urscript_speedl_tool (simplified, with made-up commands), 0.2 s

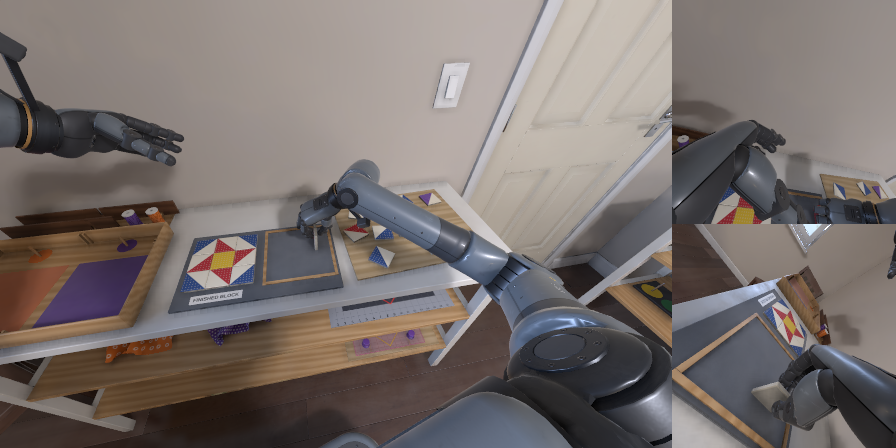R -57 475 480, -6 96 28, -99 -2 -13, 10, tips 17 34 124, 25 60 125, 6 60 124, -13 40 67. L -290 193 399, 77 58 25, 42 -17 -89, 96, tips 17 13 122, 29 -106 124, 6 -107 125, -18 -107 121. Camera 530, 0 68 73, 100 0 0

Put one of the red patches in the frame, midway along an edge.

right: speedl(in_tool([0.000, 0.000, 0.000, 0.00, 0.00, 0.00]), a=5)
right: rq_move(252)
right: set_thumb([0.000, 0.014, 0.000])
right: set_index([-0.001, -0.015, 0.000])
right: set_middle([0.000, -0.016, 0.000])
right: set_ring([0.000, 0.000, 0.000])
left: speedl(in_tool([0.000, 0.000, 0.000, 0.00, 0.00, 0.00]), a=5)
left: rq_move(0)
left: set_thumb([0.000, 0.000, 0.000])
left: set_index([0.000, 0.000, 0.000])
left: set_middle([0.000, 0.000, 0.000])
left: set_ring([0.000, 0.000, 0.000])
